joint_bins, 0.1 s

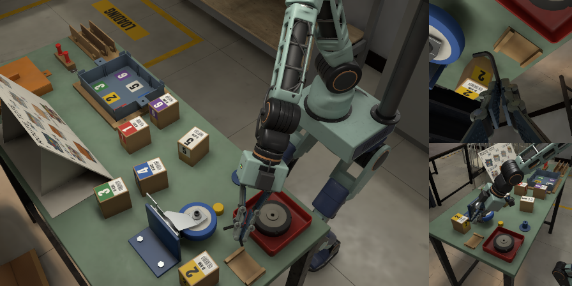R joints 25 20 53 114 -40 22 2, 564 208 126, 52 23 -82, -72 63 -28, 5. Torso joints 272. Base. Camera 943 583 1025, -41 -52 -75, -79 61 1

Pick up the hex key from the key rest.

154 130 145 129 155 122 128 0 128 128 128 128
